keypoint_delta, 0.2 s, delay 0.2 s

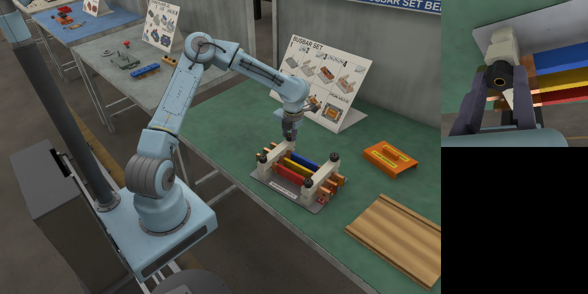R 173 720 897, 0 100 0, 66 1 -75, 28. Camera 824, -8 63 77, 99 12 0

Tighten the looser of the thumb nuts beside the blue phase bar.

R494501497528500484474500518
